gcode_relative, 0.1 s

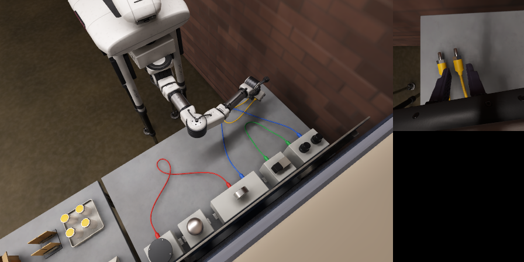R 536 429 41, -10 42 -90, 98 22 -1, 28. Base. Camera 1042 -269 1177, -40 22 -89, 55 83 -5

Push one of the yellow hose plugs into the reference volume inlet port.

G91 G1 X-1.1 Y3.0 Z-6.3
